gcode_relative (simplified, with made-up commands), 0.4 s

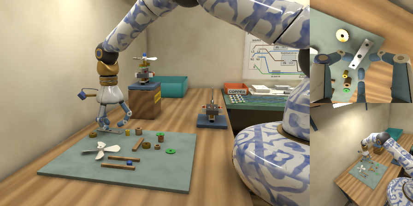R 638 -69 26, 1 0 -100, 0 -100 0, 40, tips 0 -28 133, 24 14 132, -24 14 133. Base. Camera 211 558 290, 37 -90 -24, -92 -38 -1

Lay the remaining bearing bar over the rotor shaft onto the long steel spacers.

G91 G1 X1.1 Y0.0 Z-6.1 A0.0 B0.0 C0.0 S40.0
